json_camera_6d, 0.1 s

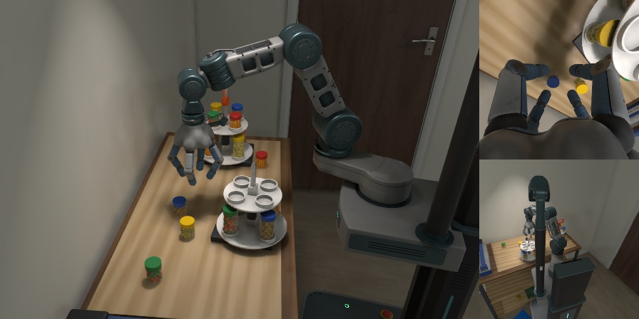R -122 37 1211, 0 86 50, -17 49 -85, 57, tips 0 -38 157, 38 0 157, 0 38 157, -38 0 157. Base. Camera 806, 2 -86 -51
{"arm": {"position": [-0.122, 0.037, 1.211], "rotation": [0.985, 0.088, -0.149, -0.173, 0.494, -0.852], "gripper": 0.057, "thumb": [0.000, -0.038, 0.157], "index": [0.038, 0.000, 0.157], "middle": [0.000, 0.038, 0.157], "ring": [-0.038, 0.000, 0.157]}, "base": [0.000, 0.000, 0.000]}

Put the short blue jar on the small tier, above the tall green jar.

{"arm": {"position": [-0.157, 0.069, 1.218], "rotation": [0.984, 0.100, -0.144, -0.175, 0.495, -0.851], "gripper": 0.056, "thumb": [0.000, -0.038, 0.157], "index": [0.038, 0.000, 0.157], "middle": [0.000, 0.038, 0.157], "ring": [-0.037, 0.000, 0.157]}, "base": [0.000, 0.000, 0.000]}
